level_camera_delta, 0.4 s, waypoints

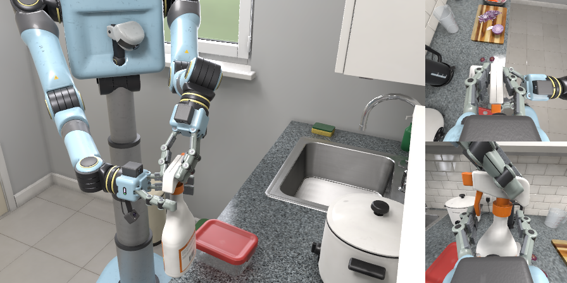R -57 494 711, 94 0 -35, -35 -7 -93, 76. L -75 434 696, -26 70 -66, -93 0 36, 24. Camera 827, 1 46 89, 100 -1 0

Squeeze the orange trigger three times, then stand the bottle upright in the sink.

R500500501500500500460 L500497501500500500476
